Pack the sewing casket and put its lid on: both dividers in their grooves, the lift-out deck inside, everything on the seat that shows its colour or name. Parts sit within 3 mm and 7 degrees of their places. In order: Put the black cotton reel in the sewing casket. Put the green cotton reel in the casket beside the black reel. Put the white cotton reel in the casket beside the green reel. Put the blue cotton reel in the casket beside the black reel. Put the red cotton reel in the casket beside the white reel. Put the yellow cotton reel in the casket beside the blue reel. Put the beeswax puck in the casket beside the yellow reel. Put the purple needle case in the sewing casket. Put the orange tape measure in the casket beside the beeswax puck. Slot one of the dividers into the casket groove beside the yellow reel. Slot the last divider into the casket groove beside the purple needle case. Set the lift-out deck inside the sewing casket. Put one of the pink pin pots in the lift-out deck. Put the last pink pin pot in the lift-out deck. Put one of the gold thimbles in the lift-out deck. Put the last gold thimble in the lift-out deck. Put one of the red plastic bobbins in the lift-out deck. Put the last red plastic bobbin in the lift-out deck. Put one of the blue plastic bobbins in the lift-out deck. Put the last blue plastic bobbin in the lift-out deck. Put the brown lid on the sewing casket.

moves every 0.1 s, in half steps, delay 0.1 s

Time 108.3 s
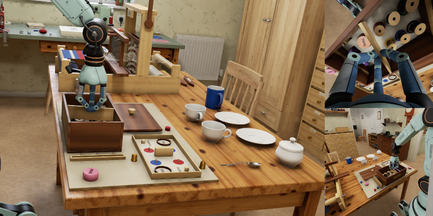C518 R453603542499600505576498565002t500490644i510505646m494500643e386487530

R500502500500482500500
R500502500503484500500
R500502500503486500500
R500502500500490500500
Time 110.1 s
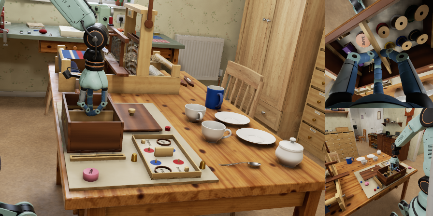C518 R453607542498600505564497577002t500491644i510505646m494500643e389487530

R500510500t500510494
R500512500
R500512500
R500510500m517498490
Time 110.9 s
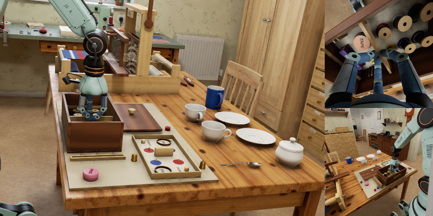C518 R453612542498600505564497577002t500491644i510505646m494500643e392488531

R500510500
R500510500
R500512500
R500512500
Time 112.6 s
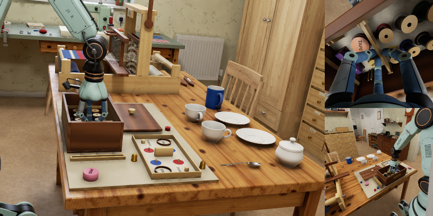C518 R453615542498600505564497577017t500484645i516509646m486506645e395489531

Rt500497501
Rt500498501
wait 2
R500494500t500498500i501501500m499501501
R500486500
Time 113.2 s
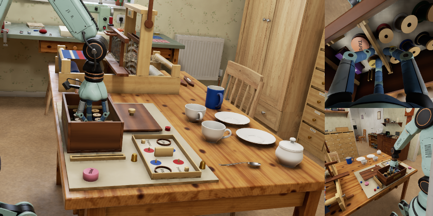C518 R453615542498600505564497577023t500480646i517510647m483509646e394489531

R500472503
R498462510m499501500
R490458535
R481460561497502500500
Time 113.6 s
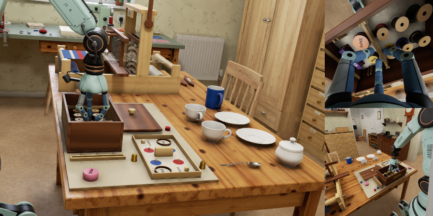C518 R452608545499600505564497577026t500479646i518510647m482510647e389487530

R475460582497504500500
R473460591497504500500
R471460596497504500500
R471460596497504500500
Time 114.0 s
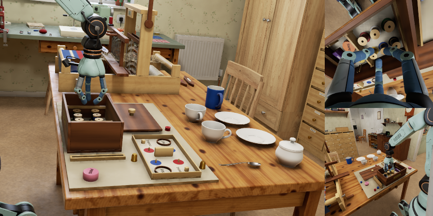C518 R446599564499600502566499575026t500479646i518510647m482511647e384486529

R469466597497504500500
R469482597499504498500
R473516589500504500500
R478548573
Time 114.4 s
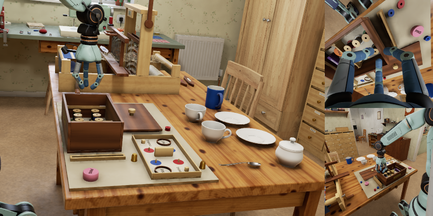C518 R440596584501600499568500573026t500479646i518510647m482511647e387487533

R488566542
R496566514
R500550500
R500532500500500500500
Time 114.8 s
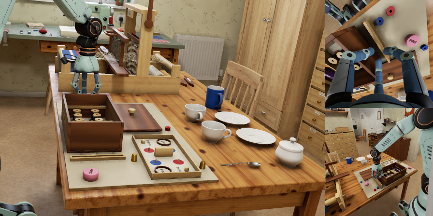C518 R439609590500600500568500573026t500479646i518510647m482511647e394491540

R500518500
R500510500
hold
hold
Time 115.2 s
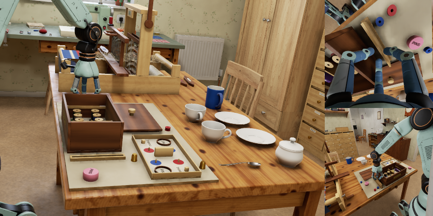C518 R439611590500600499568500573026t500479646i518510647m482511647e395491541

hold
R500506497
R500514497
R500520497
R500520500
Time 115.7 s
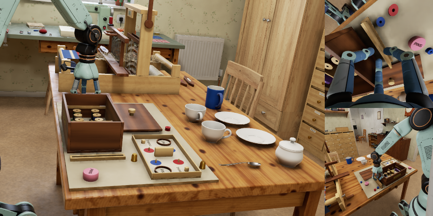C518 R439614589500600499568500573026t500479646i518510647m482511647e396492542

R500518500
R500514500t500505500i496498500m505497500
R500508500t500510500
R500504500t500504500i496498500
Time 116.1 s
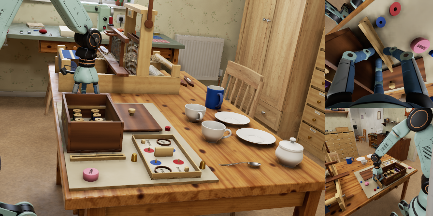C518 R439617589500600499568500573019t500483647i516509647m485509647e398493544

Rt500505500i495497500m505497500
hold
Rt500503499i496498498m504498498
Rt500509496i488493493m512493493
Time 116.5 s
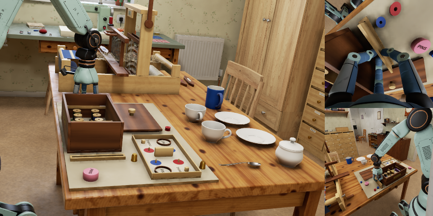C518 R439617589500600499568500573010t500488646i512507647m489506647e398493544

Rt500514493i482490489m517490489
Rm515492491
Rt500510494i484489489m510497494
Rt500508496i487490492m508499496
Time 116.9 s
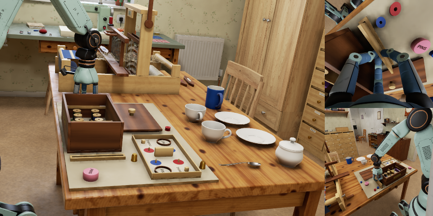C518 R439617589500600500568500573002t500492645i511507646m494502643e398493544

R500496500t500507496i488491492m507500497
R500478500t500506497i489491493m506500498
R500456497m506501498
R502430490t500505497i490491494
R505410485m506502498
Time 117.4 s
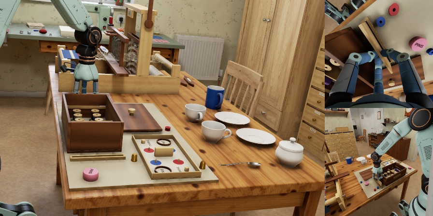C518 R439610589500600500568500573003t500491645i511507646m493502644e393490539

R508404472501494502500i491491494m505502498
R513410460501488502500m505503499
R517422443500486500500i489491493
R523434431500486500500i489494494m507497496
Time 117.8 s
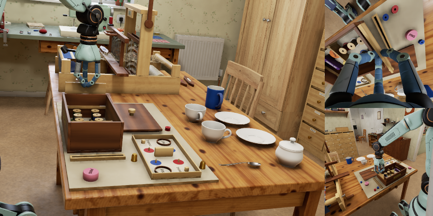C518 R441590582500600501564499577003t500491645i511507646m494503644e383486529

R526448420500484500500
R529464410501482502500
R530480406498482501500
R531490403498484501500
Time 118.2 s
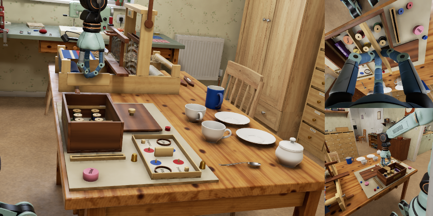C518 R446580564499600503554498584003t500491645i511507646m493502644e375485525

R531500403500484500500
R531508403500482500500t500506497i489492493m507499496
R530520406498484501500
R530534409497486500500
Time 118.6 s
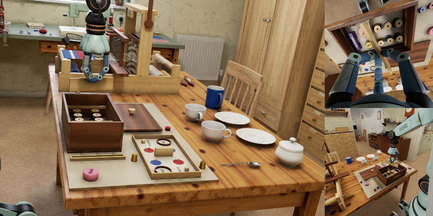C518 R453580543498600503543498590003t500491645i511507646m494502644e375485528

R528554419499486498500
R521568435500490500500t500507496i489491493m508498496
R515570456
R508564475497498500500i488491492
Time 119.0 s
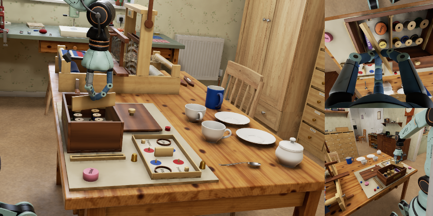C518 R458592527497600504535497594003t500491645i511507646m493502643e385487529

R502548490m509498495
R502532496t500507496
R500518497
R500508500t500508496i487491492m510498495
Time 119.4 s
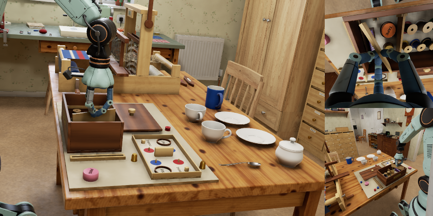C518 R458602525497600503534498594002t500492645i511507646m494502643e390488529

R500502500
Ri487490491
R500500500
hold
hold
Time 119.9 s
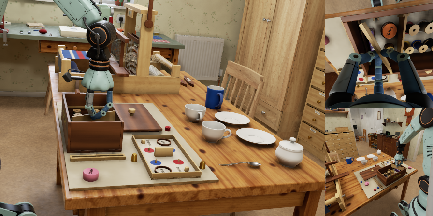C518 R458602525498600503534498594002t500492645i511507646m494502643e390488529

R500500500503512500500t500507496i488491492m509499496
R499502498503526500500
R499504498503530500500
R499502498503526500500
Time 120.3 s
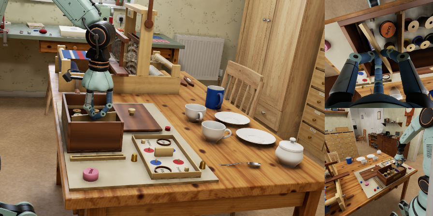C518 R458603525498600504548497588002t500492645i511507646m494502644e390488529

R499502498503524503500
R499502498501520502500
R500502500503518500500
R500502500503514500500
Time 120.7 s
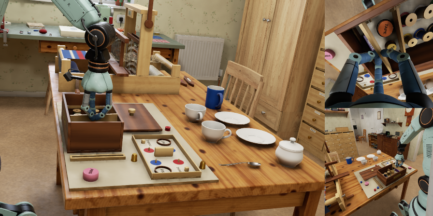C518 R458603525498600507561496579002t500492645i511507646m494502644e390488529

R499502498501510502500
R499500498500508500500
R500500500
hold
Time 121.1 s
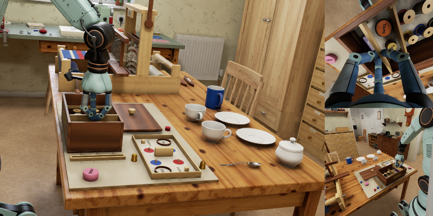C518 R458603525498600507566496575002t500492645i511507646m494502644e390488529

hold
hold
R500502500500502500500
R502504499500504500500
R503508500
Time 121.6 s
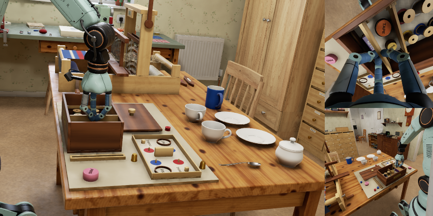C518 R458604525498600507567496574002t500492645i511507646m494502644e391488529

R501510502i489491493m508500496
R500512500
R500512500
R500510500
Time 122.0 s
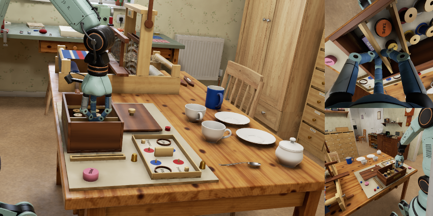C518 R458606525499600507567496574002t500492645i511506646m494502643e392488529

R500510500i488491492m509500496
R500510500
R500512500
R500512500
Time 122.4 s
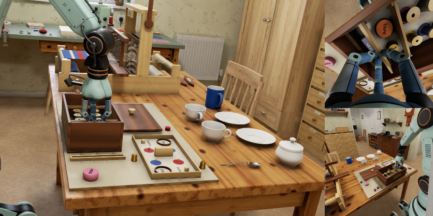C518 R458608525499600507567496574002t500492645i511506646m494502643e394489529

R500512500
R500510500
R500510500
R500510500
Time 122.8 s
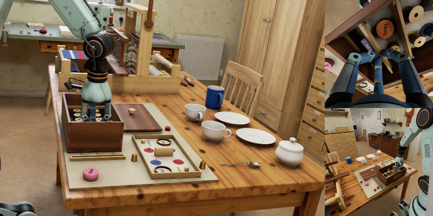C518 R458611525499600507567496574002t500492645i511506646m494502644e396489529

R501512502
R501512502
R500510500
R502510499
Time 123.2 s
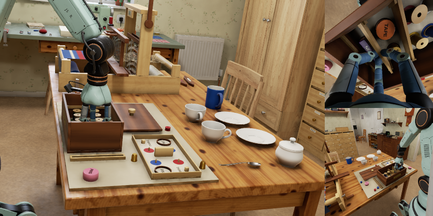C518 R458613525499600507567496574002t500492645i511506646m494502643e397490528

R500512500
R500512500
R500510500t500508496i487491492
hold
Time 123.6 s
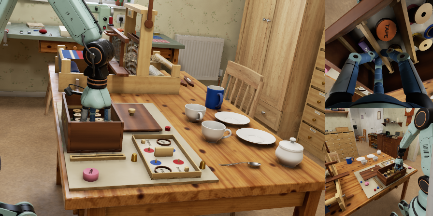C518 R458616525499600507567496574002t500492645i511506646m494502644e399491528

hold
Rt500506497i490494494m506500497
Rt500502499i496498498m502500499
Rt500499500i501500500m499500500
Rt500497500i503501500m497502500
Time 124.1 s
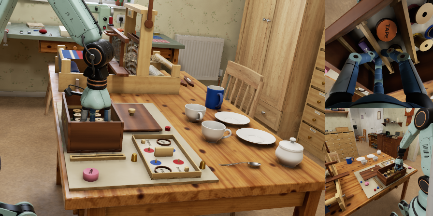C518 R458616525499600507567496574004t500491645i512507646m493502644e399491528

Rt500496500i503501500m497502500
R500502500
hold
Rt500498500i499500500
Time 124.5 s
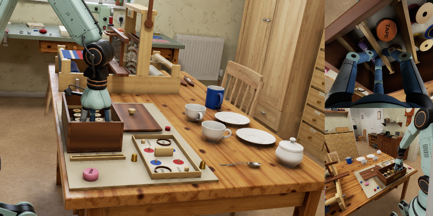C518 R458616525499600507567496574010t500488645i515508646m490504644e399491528

Ri499500500
hold
hold
hold
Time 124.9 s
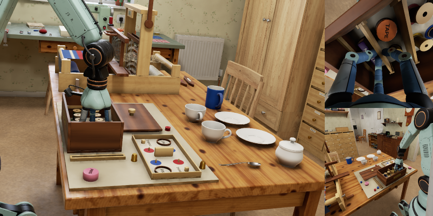C518 R458616525499600507567496574010t500487644i514508646m490504644e399491528

Rt500498501
hold
R500496500
R500488500
R500476500t500501500
R500464500t500497500i503501500m496503501
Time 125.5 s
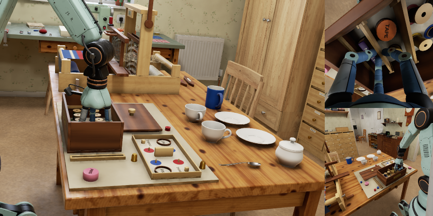C518 R458614525499600507567496574012t500485645i514508646m490504644e397490528

R504448499t500491501i507504500m490506502
R513430500m490507502
R533428496499488498500t500493501
R556434492497470497500m496503501
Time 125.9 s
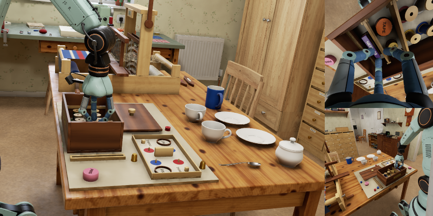C518 R460601525499600507566495575028t500478646i520511646m482510646e391488529

R579460491496458498500
R592490490496452498500
R596514489495448497500
R595528488496444495500
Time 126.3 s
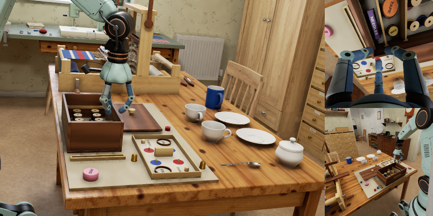C518 R477595522499600504539497592032t500475646i521512646m479512646e404492528

R593536489496444495500
R593538489496446495500
R590540489495448497500
R587544489495452497500
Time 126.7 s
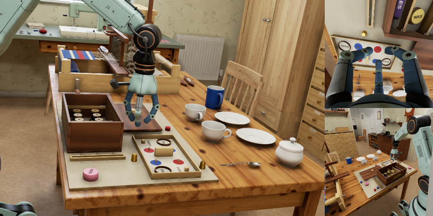C518 R498602519499600501499499600032t500475646i521512646m479512646e422503526

R576542491497464497500
R560540493499476498500
R539534496499486498500
R521526497
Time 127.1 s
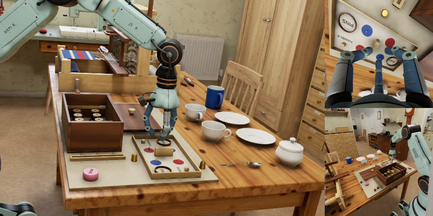C518 R512611517500600499475501597032t500475646i521512646m479512646e434513525

R509516498
R503508500
R500504500
hold
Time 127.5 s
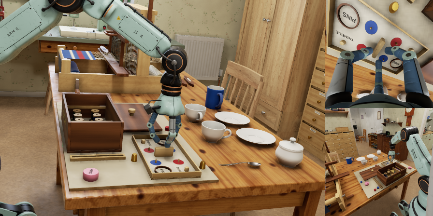C518 R514614517500600499474501596032t500475646i521512646m479512646e435515524

hold
hold
R500508503
R500518503
R500526503
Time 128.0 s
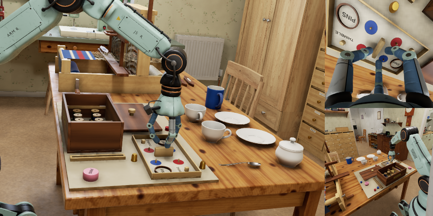C518 R514615517501600499474502596032t500475646i521512646m479512646e436515524

R500528500
R500526500
R500520500t500505500i495497500m505498500
R500512500t500502499i497498499m503498499
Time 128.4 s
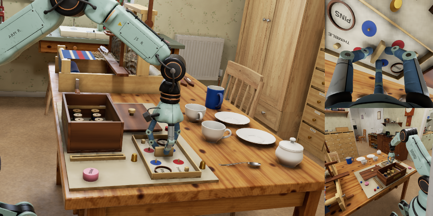C518 R514621518500600499474502596032t500476646i521512646m479512646e438517524

Rt500511495i486492493m514492493
R500502500t500504500i496498500m504498500
Rt500501502i499500502m501500502
Rt500494502i507503503m498500503
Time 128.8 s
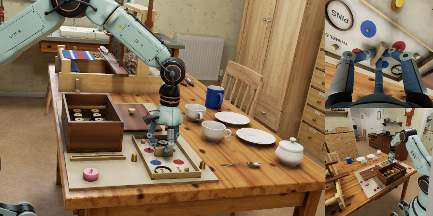C518 R514622518501600499474502596016t500482645i513508644m487508644e438518524

Rt500501500i499499500m501499500
Rt500514494i483490491m516490491
Rt500525487i471483480m527484480
Rt500526484i471483476m528483476
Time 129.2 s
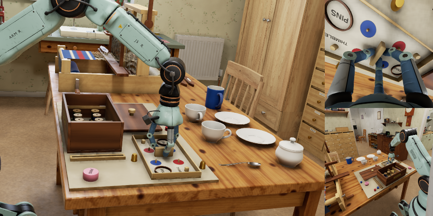C518 R514622518501600499474502596008t500483646i508507643m492506643e438518524

Ri480485482m521484481
Rt500525486i478485482m522484481
hold
R500494500i479484481
R498478501t500524486i479484482m522484481
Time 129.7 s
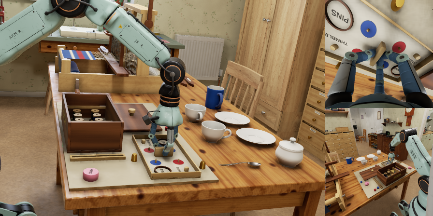C518 R514622518501600499474501596005t500484645i505507642m495506643e438517524

R497456503t500522487i481485483m520485483
R488428505t500521488i482486485m519486484
R477410509499500498500m518486485
R460406518t500520489i483487486m518487486
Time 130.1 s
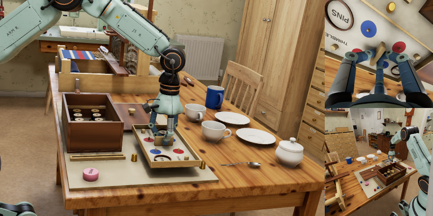C518 R512608519501600498474502596005t500484645i505506642m494506643e431511525

R447416527499500498500m517487486
R435432532500498497500i484487487
R424444534500498497500t500519489
R416456537500498497500m516487487
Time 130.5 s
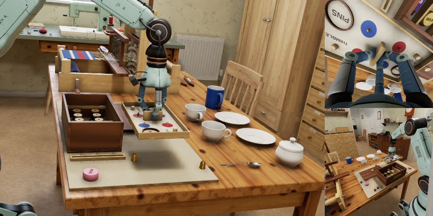C518 R498593525504600498473503596005t500484645i505506642m494506643e415498528

R412468541499500496500t500519490
R407478542499500496500
R407484542
R409486541500498497500
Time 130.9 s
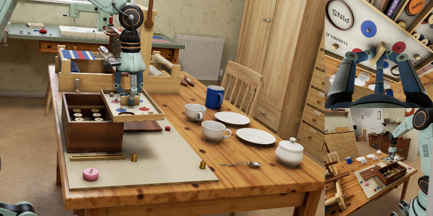C518 R479587534508600497473505596005t500484646i505506642m494506643e395489530

R407488542i485488488
R409492544500498497500t500519490m516488488
R412500541m515488488
R426512534500500500500t500518490
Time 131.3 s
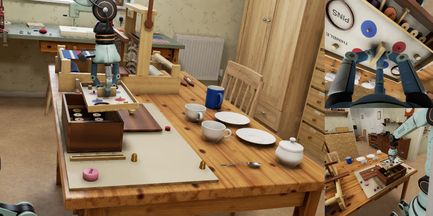C518 R459586543511599497472506596006t500484646i505506642m494506643e377485528

R445524525500500500500i486488489
R472528516
R488524508
R496516501
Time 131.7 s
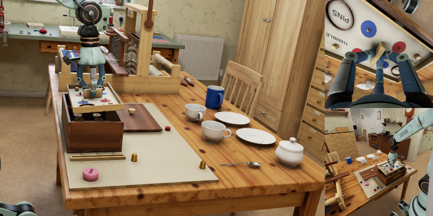C518 R452591547511599497472506596006t500484646i505506642m494506643e374485526

R498508501
R500502500
hold
hold
hold
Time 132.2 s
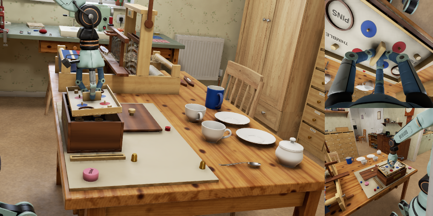C518 R451593547511599497472506596006t500484646i505506642m494506643e374485526

R500500500499500498500
R498502501
R498504501497498500500
R500508500
R500510500499500498500
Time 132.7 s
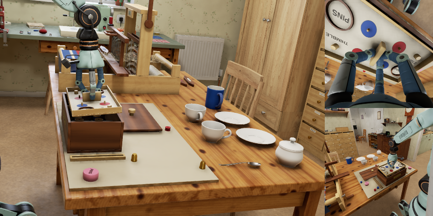C518 R451593547511599496471508595006t500484646i505506642m494506643e375485526

R498510501
R498506504
R500502506
R498502504501500502500
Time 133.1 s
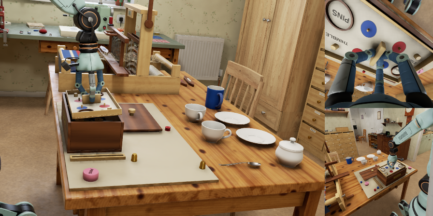C518 R451595548512599495471508595006t500484646i505506642m494506643e376485526

R498504501504500502500
R502506499506500500500
R502506499506500500500
R500504497504500502500
